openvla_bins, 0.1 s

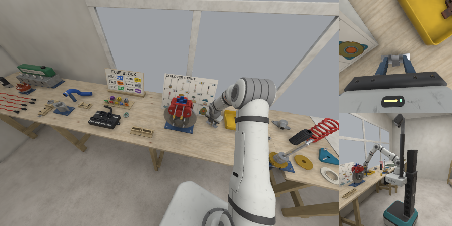R 336 69 931, 21 47 86, 73 50 -46, 41. Base. Head 31 48. Camera 765, 0 -67 -74

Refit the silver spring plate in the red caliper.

128 128 128 128 128 128 1 128 128 128 128 128
